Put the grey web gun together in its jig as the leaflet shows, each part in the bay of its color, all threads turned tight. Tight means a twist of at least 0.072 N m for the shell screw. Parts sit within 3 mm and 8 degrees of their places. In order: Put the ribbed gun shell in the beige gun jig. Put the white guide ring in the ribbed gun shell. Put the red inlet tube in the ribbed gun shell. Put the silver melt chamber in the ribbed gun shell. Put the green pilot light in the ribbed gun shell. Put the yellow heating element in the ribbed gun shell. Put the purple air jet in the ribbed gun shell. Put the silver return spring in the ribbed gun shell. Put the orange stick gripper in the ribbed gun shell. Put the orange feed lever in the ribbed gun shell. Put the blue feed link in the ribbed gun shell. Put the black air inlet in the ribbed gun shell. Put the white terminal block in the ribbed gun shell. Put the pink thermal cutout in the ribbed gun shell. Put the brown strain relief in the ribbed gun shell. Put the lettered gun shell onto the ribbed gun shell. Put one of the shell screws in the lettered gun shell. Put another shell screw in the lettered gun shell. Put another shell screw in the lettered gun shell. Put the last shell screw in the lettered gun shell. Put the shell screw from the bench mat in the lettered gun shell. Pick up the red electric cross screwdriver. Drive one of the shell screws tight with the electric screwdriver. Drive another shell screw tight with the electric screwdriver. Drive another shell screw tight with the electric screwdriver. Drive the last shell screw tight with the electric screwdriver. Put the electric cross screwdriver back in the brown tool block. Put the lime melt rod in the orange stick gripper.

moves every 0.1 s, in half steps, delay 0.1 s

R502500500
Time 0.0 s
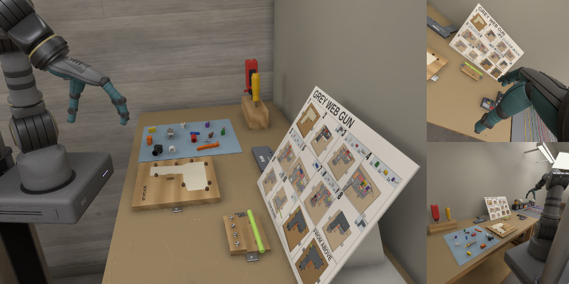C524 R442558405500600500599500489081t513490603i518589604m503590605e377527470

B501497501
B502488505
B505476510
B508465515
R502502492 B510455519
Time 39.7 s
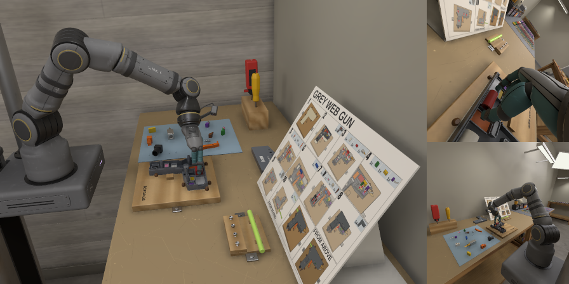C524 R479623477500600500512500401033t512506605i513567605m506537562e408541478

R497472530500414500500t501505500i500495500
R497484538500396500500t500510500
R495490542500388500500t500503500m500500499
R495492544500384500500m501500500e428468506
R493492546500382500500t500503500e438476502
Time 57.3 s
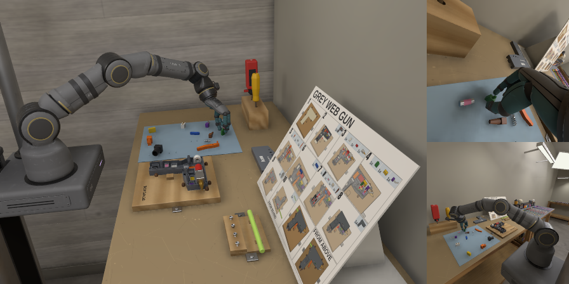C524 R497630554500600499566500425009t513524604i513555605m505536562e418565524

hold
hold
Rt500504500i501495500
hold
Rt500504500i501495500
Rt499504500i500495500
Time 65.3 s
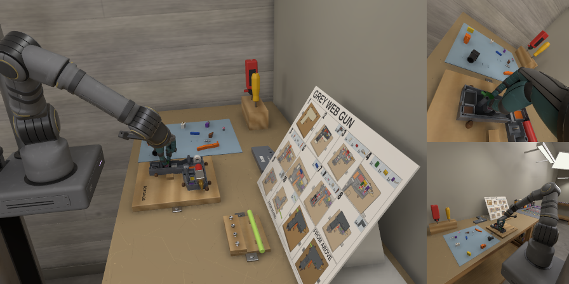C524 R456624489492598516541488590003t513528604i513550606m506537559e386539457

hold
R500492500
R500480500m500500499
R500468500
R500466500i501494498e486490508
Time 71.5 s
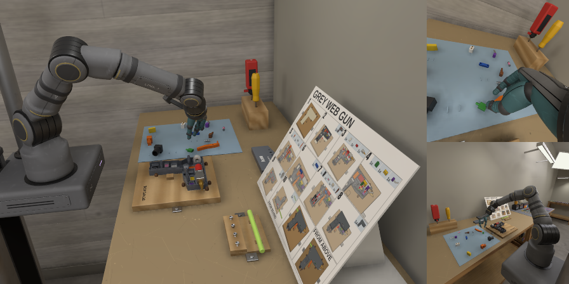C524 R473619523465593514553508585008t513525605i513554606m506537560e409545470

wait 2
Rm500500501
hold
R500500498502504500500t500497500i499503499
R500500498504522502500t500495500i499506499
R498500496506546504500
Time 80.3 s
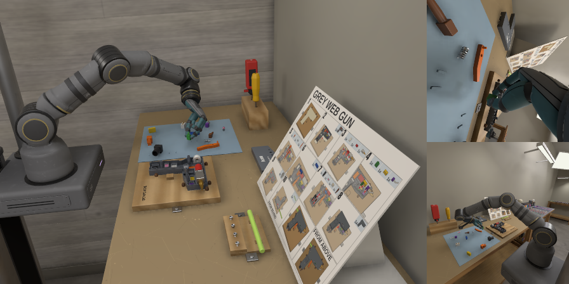C524 R470622526456570445578500437002t514530605i513552606m505537557e421559512

R500542498
R500530498
hold
hold
hold
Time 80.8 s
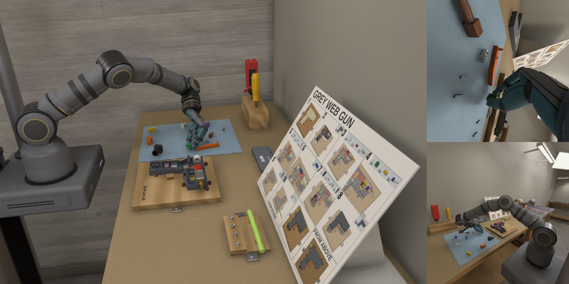C524 R470630526456571445578500437002t514530605i513552606m505537557e423562513

hold
Rt500507498
hold
R500498498
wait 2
R500506498
R500512498
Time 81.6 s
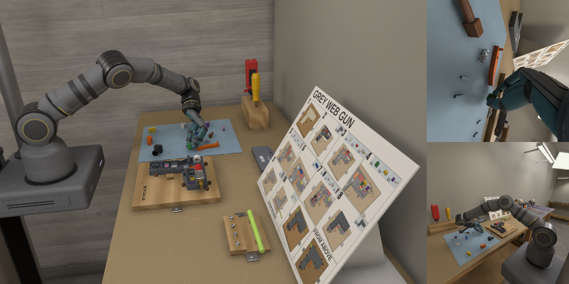C524 R470630526456571445578500437002t514530605i513552606m505537557e423562513

R500512498
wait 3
Rt500503499i500497499
Rt501500500i500499500
Rt500499500i500501500
Rt500498500i500502500
Rt500498500i500502500
Rt500497500i500503500
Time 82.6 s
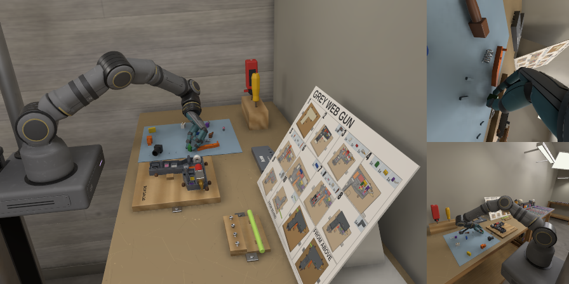C524 R470632526456571445578500437005t513527605i513554606m505537557e423563513

Rt500493500i500505500m500500502
Ri500503500m500499503
Ri500502499m500499503
Rm500500503
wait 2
R500492498m500500501
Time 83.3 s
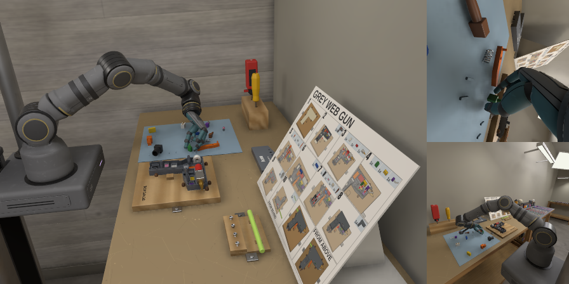C524 R470632526456571445578500437014t513521605i513558605m505536561e423563513

R500482498i500499500
R500472498
R500470498
R500460500
R498444500
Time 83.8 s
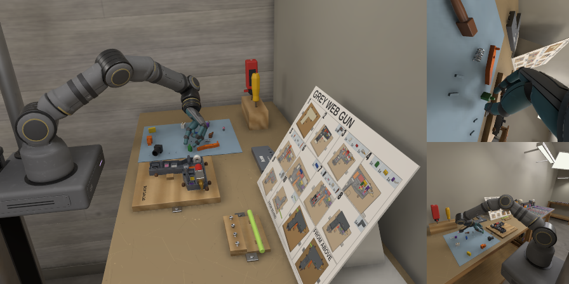C524 R470629526456571445578500437014t513521605i513558605m505536562e422561512

R496442500506486496500
R492454500516462490500
R494474494528436485500t500502499
R498486484540416483500t500506498i500496499m500500499
R501492476548404487500t500503500i500499500m500500501
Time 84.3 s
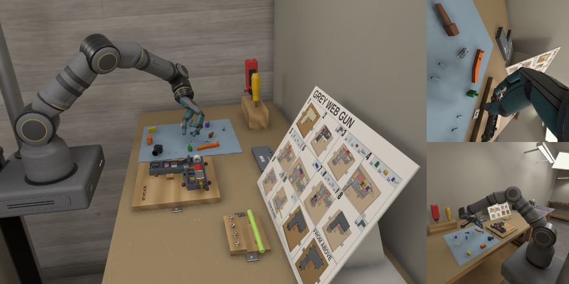C524 R470619526473578444590500457012t513522604i513557605m505536562e416549507

R503496470552398493500t500501500m500501500
R503500470548402501500t500503500i500497500m500500498
R503500474544412507500t499500500i500499500m500501500
R503500478538422511500t500501500i500499500m500500501
R509498482532434509500t500498500
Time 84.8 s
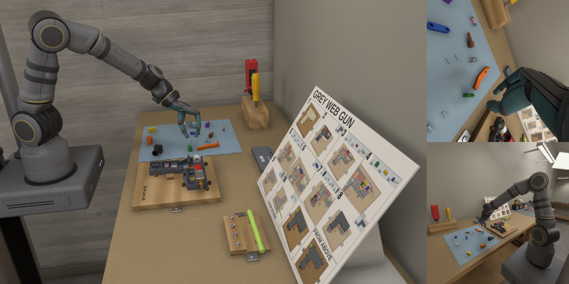C524 R472619521506595468597502524008t513525604i513555605m505537561e392531491

R514498484526450507500t500502500i500498500
R514498488520462507500t500504499i500496499m500500497
R510500490516466510500
R506498492514468510500t500498501i500501501m500500501
R508496490514468508500t500496501m500500502e547586339
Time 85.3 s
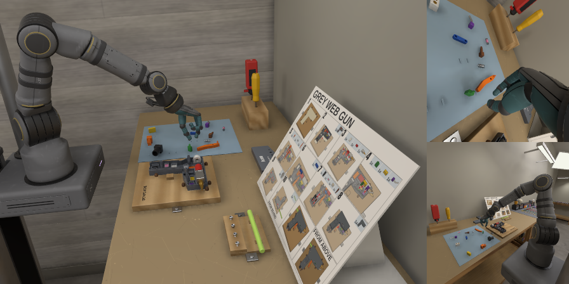C524 R473620519507599486583502556003t513528603i513551604m506537560e390531479

R508494490514468508500e553630320
R504494496514472508500e555662334
R490498512512474508500e554676372
R477504531510474508500e558694410
R473518535508478508500e551678447
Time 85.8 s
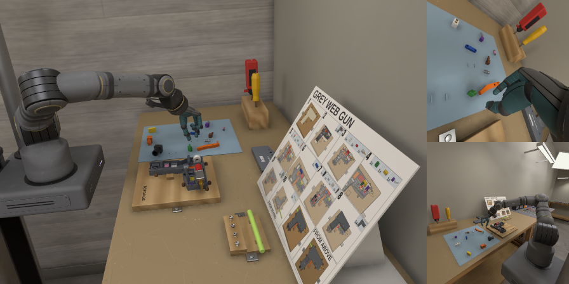C524 R473619519503600496570501571009t513524604i513554606m506537562e401556446

R481538529e535628475
R488544516e518570491
R492532510e506530496
Re502506500
hold
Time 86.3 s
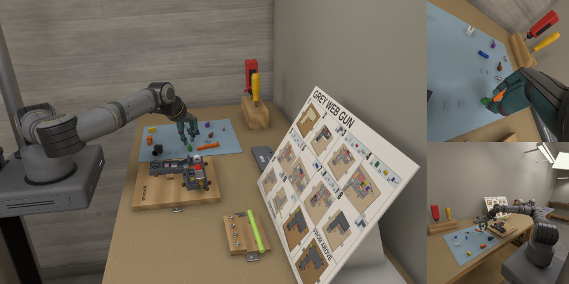C524 R469625524500600500563500578009t513524604i513554606m506537562e408581440

hold
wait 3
R502500500
R502502500
hold
hold
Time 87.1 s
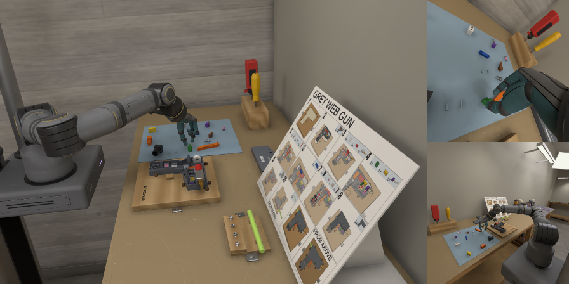C524 R469626524500600500563500578009t513524604i513554606m506537562e408581440

hold
R502516498502498500500
R502532498502496500500e500528494
R502530498e502530496
hold
R500506500
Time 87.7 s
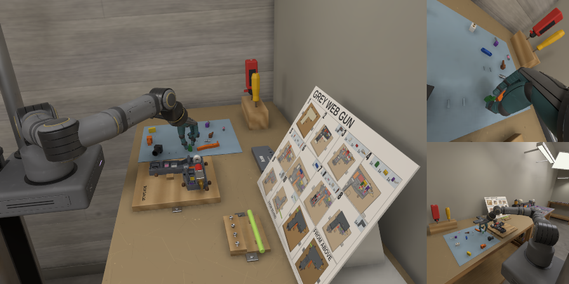C524 R470630524500600501562500579009t513524604i513554606m506537562e408584439

hold
hold
Rt500503500i500496500
Rt500505500i500494500
Rt500505500i500493500
Rt500505500i501493500
